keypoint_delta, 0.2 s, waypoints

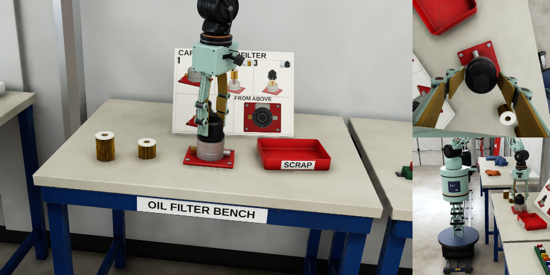R 38 500 1271, 0 100 0, -55 0 -83, 83. Base. Camera 618, 2 40 92, 100 -4 0

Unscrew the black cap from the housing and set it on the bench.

R499500500542500446461500553 B500500500
